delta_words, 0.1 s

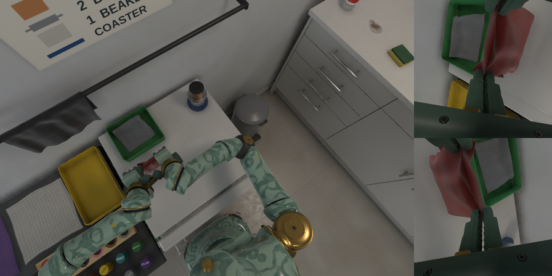R -165 786 187, -43 74 52, -42 -67 61, 5. L -239 788 131, -23 74 63, 43 66 -61, 3. Base. Camera 1795, 0 95 31, 100 0 0

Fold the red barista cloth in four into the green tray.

R left 2 down 2 away 2 open 2 L left 2 down 1 away 2 tipaway 0 close 3 B500500500
